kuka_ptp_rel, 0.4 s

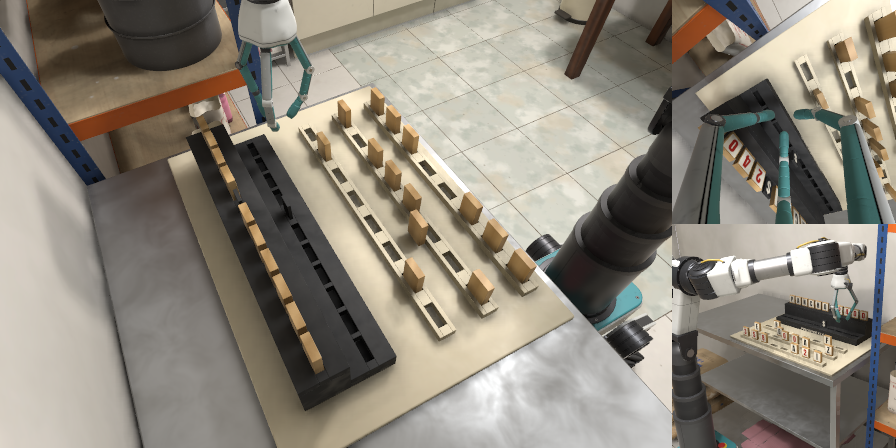R joints 115 60 -119 83 -79 78 80, 588 -371 954, 8 1 -100, -50 87 -3, 34, tips 0 -23 199, 20 12 199, -20 11 199. Torso joints 337. Base. Camera 749 209 1457, -23 -53 -81, -89 46 -5

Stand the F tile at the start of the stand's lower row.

PTP_REL {A1 -2.30, A2 3.42, A3 -0.63, A4 8.47, A5 -4.52, A6 -3.47, A7 6.40}
GRIP(33.8)
